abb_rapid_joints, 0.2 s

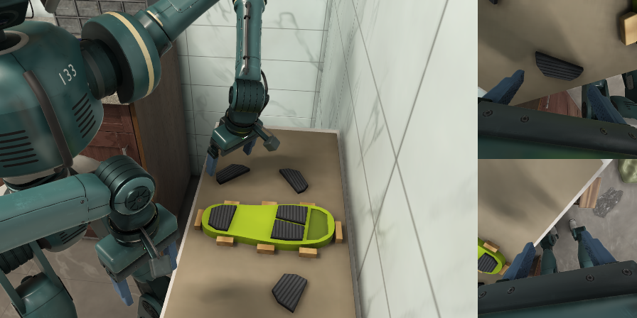R joints 107 19 -105 107 -76 76 85, 388 -23 122, 0 1 -100, -3 -100 -1, 77. L joints -23 123 -1 136 107 -63 37, 238 330 65, -28 3 -96, -11 -99 0, 105. Torso joints 435. Base. Camera 745 -205 683, -51 57 -64, 75 66 -1
T_ROB_R: MoveAbsJ [107.5,19.4,-105.3,106.8,-76.5,76.3,85.3], vmax, fine, tool0;
T_ROB_R: g_MoveTo 77.3;
T_ROB_L: MoveAbsJ [-23.4,122.9,-1.0,135.5,107.3,-62.5,36.9], vmax, fine, tool0;
T_ROB_L: g_MoveTo 105.3;
Set_torso [434.9];
Set_base [0.0,0.0,0.0];

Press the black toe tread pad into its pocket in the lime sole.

T_ROB_L: MoveAbsJ [-24.5,123.3,-0.3,135.2,107.1,-62.4,37.2], vmax, fine, tool0;
